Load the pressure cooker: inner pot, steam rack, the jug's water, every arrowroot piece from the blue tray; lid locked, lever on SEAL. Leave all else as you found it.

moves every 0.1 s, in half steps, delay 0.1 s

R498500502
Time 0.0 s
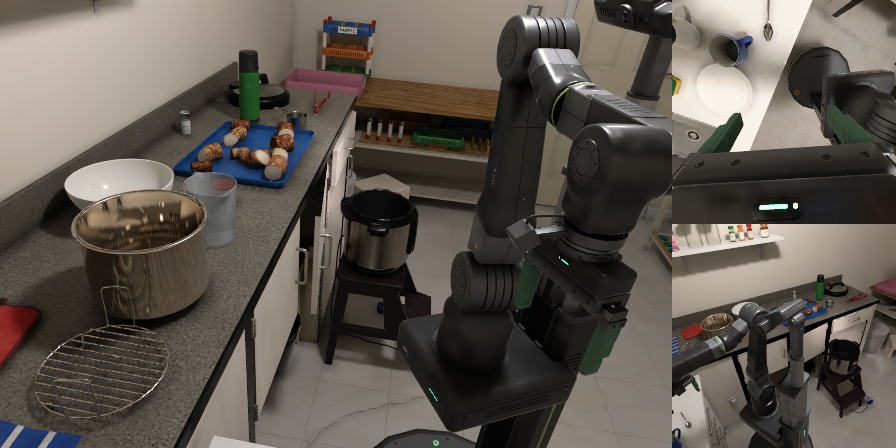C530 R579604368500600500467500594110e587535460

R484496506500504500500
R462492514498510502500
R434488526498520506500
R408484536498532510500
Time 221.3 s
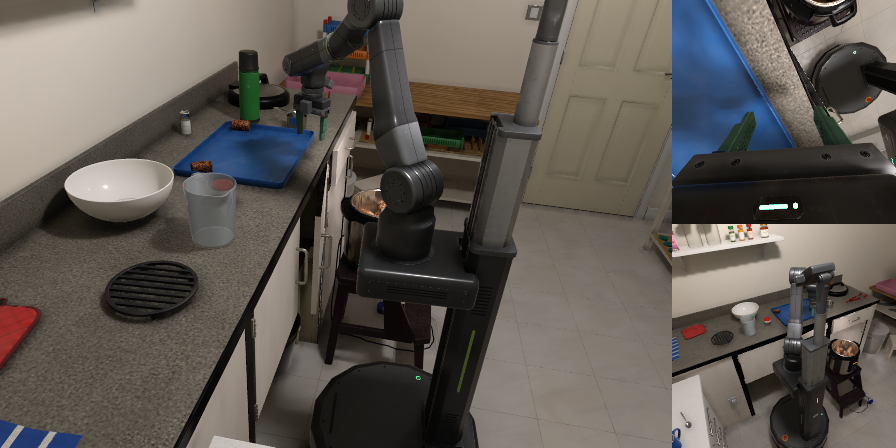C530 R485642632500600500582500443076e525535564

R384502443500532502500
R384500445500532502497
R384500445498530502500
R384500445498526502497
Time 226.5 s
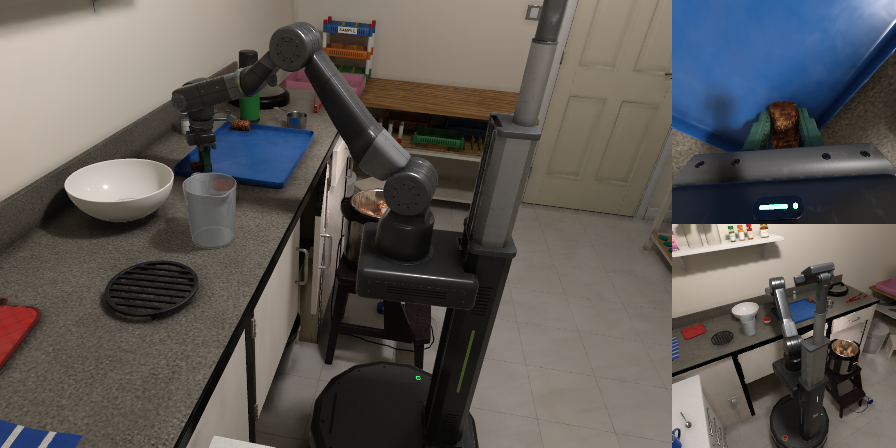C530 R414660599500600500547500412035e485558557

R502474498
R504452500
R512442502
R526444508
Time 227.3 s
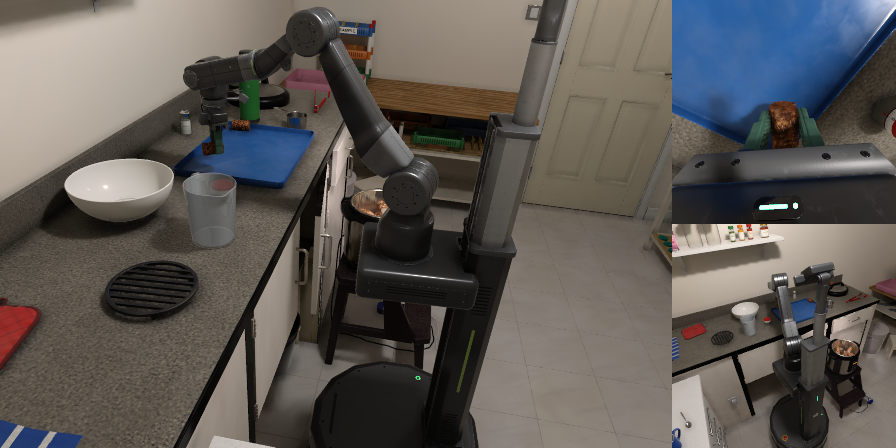C530 R429644604500600500547500412035e501545557

R620488545500504500500
R620492545
R622494545500502500500
R622494545500504500500
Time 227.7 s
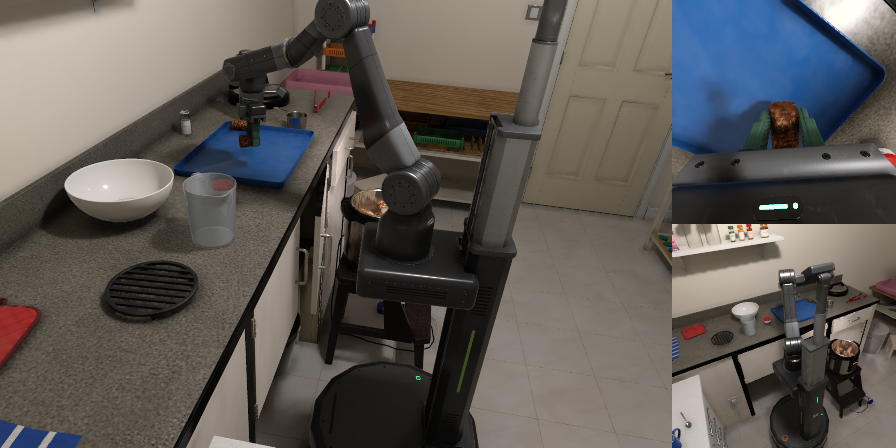C530 R455642615499600500545500411035e516537559

R622498545500504498500
R620504545500504498500
R620512547
R618518549502504500500
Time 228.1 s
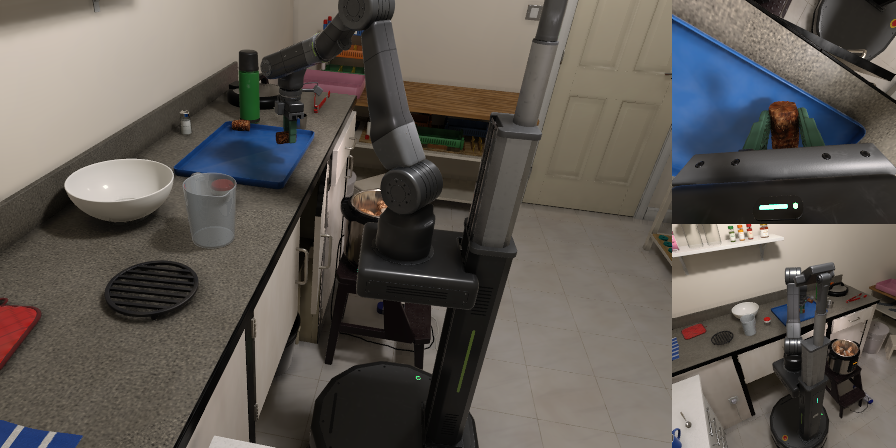C530 R482642626499600500542500409035e528533562

R614530549
R612538547500504498500
R608548549500504498500
R606554549500504498500
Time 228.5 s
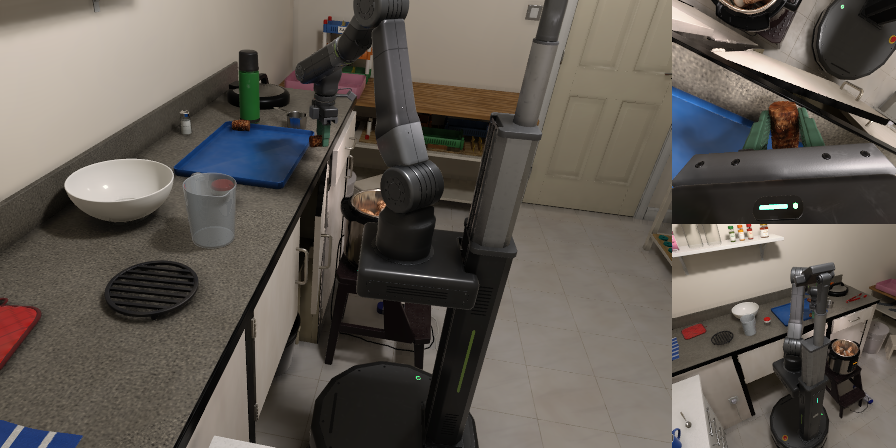C530 R507650637499600500539500408035e534534571

R602560550
R598566552502504500500
R594572552502504500500
R592574552500504498500
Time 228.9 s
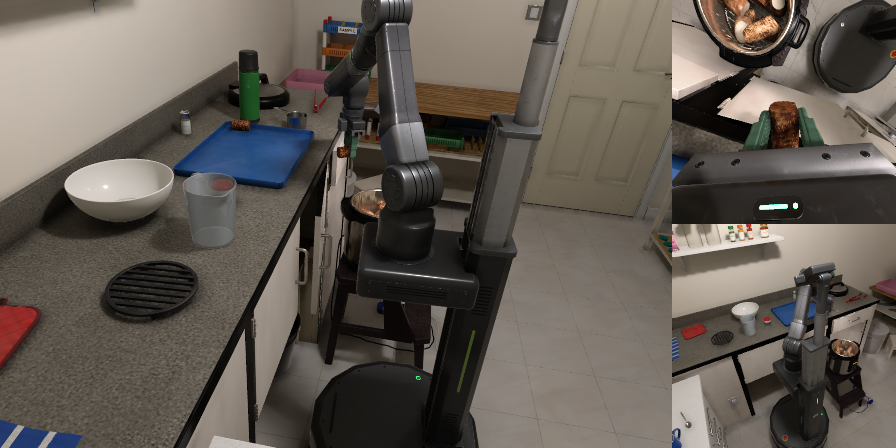C530 R530664649499600500537500407035e539541586

R590574552
R590576552502502500500
R588578552502504500500
R586580552
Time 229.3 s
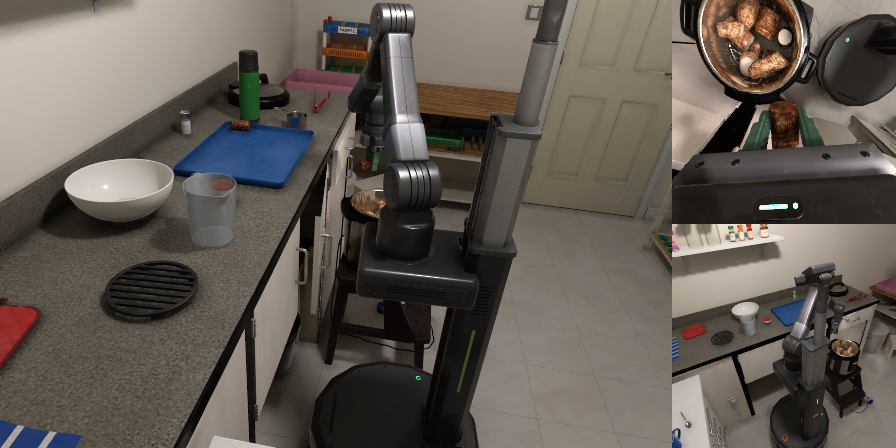C530 R550681660499600499535500406035e547553603

R584582550502502498500
R582586548502504498500
R576592546
R568596542
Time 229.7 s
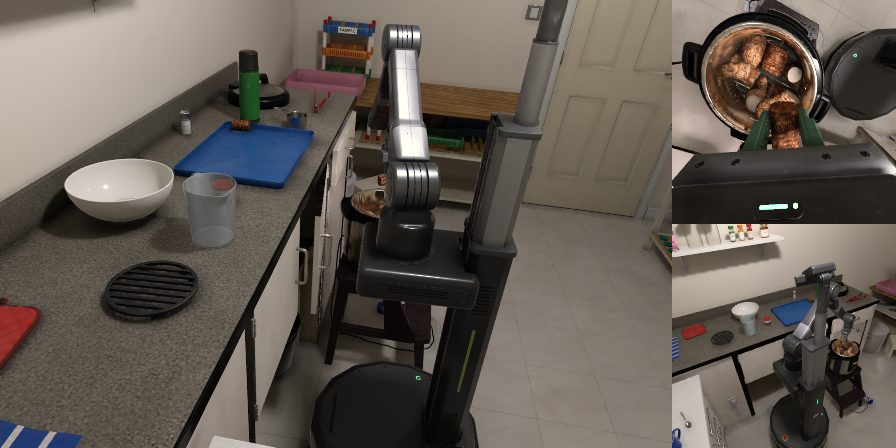C530 R569700672500600500532500405035e556570619

R550592530
R530588520502502500500
R512584508
R502578502
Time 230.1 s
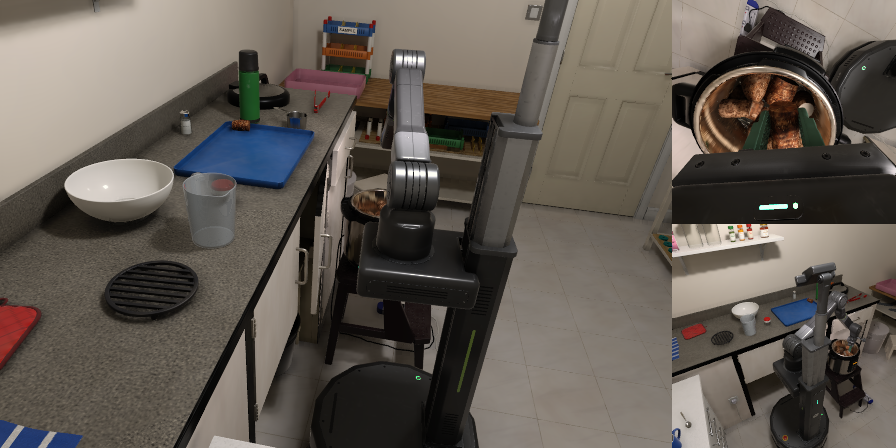C530 R579720678500600500531500405035e562587629

R498562500
R498544498500500500500
R498532498
R498528498500500500512
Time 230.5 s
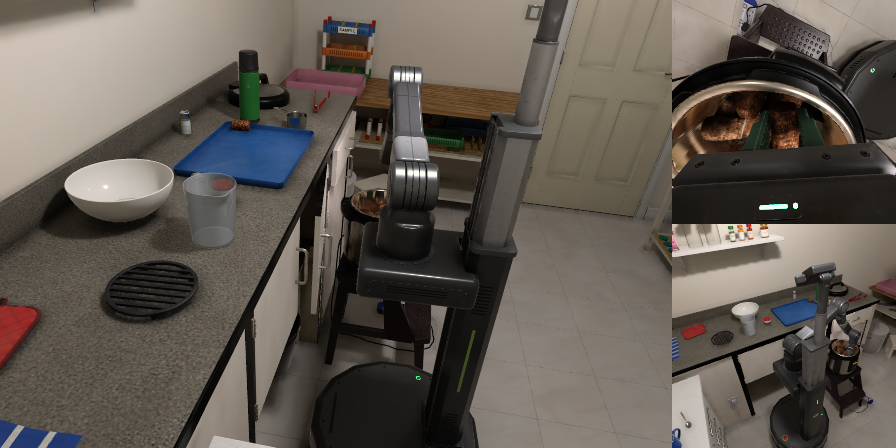C530 R579733678500600500531500405035e562596633

R500516498
hold
hold
R498494500
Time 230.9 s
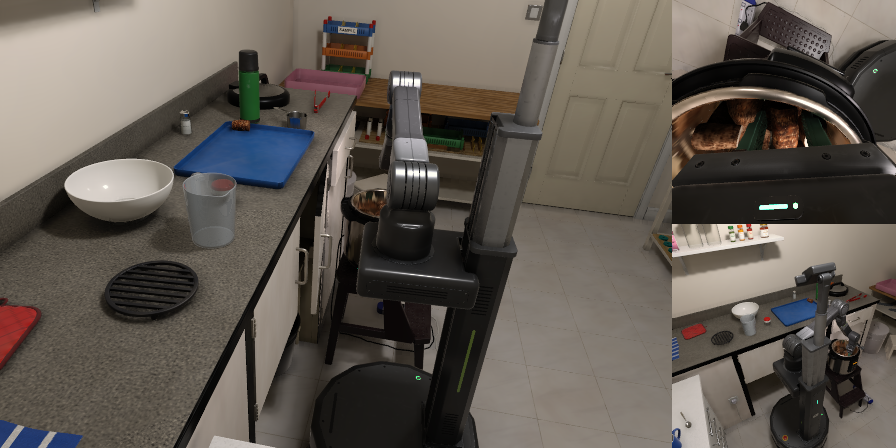C530 R579736678500600500531500405047e562598633

R498478500
R498458498500500500540
R492440498500496500540
R482426500500492500533
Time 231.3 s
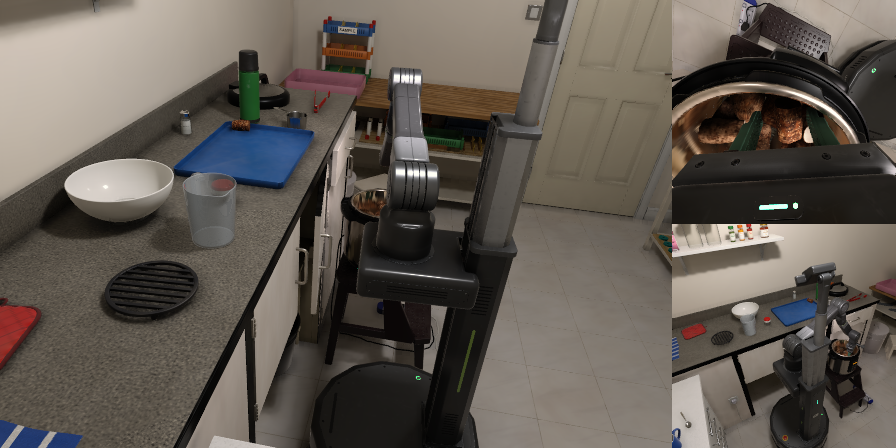C530 R578730678500600500531500405077e561592631

R466416498500482500500
R444420504500472500500
R434432508500470500500
R438444506500474500500
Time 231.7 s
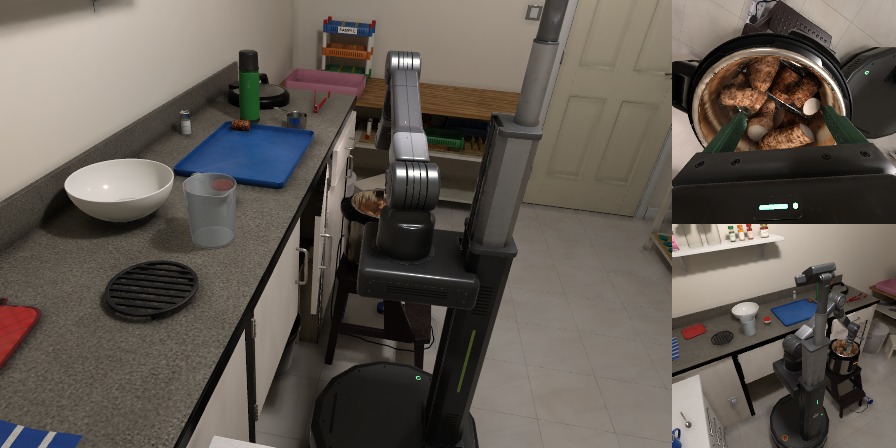C530 R569713679500600500546500411100e554579625

R454458504500480500500
R470472502500486500500
R486486500
hold
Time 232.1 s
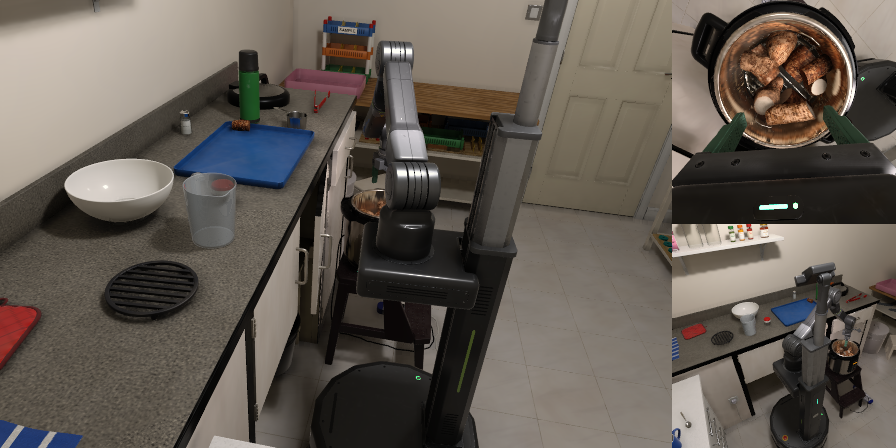C530 R560705680500600500558500418100e550575622

R498498500500500500500
hold
hold
hold
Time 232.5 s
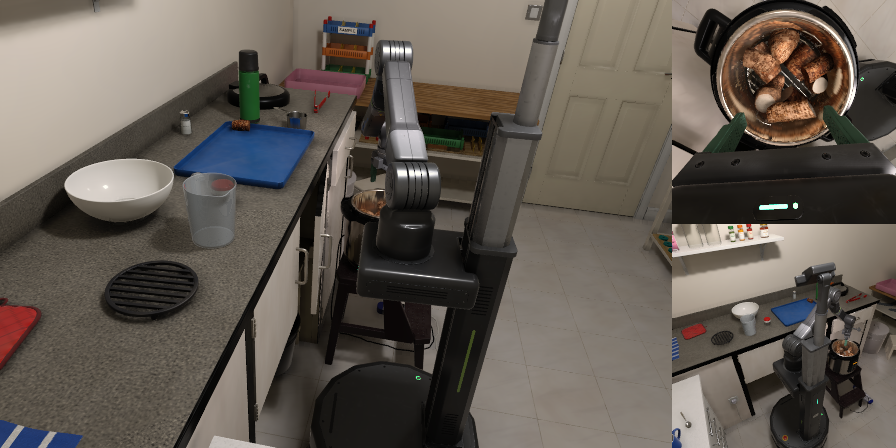C530 R560705680500600500558500419100e550575622

hold
R494480514
R484458532
R476438552
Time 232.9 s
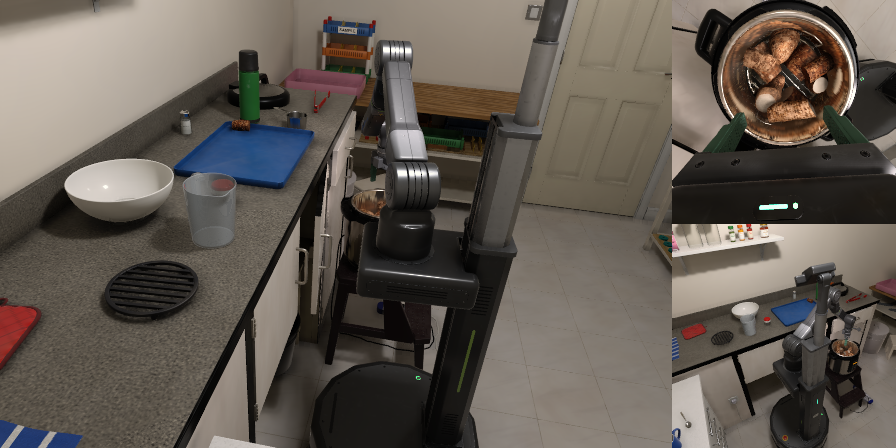C530 R559702683500600500558500418100e549574621

R470424566
R468420570
R470424564
R478442548
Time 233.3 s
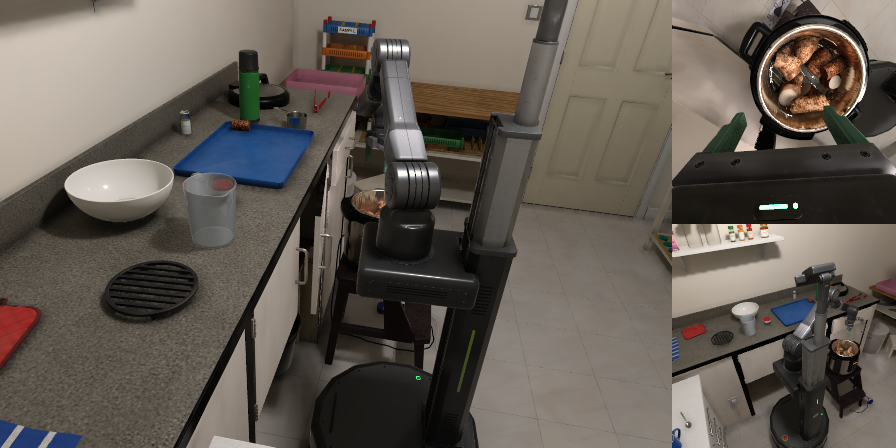C530 R552686697500600500558500418100e546574621

R484460532
R492480516
hold
hold
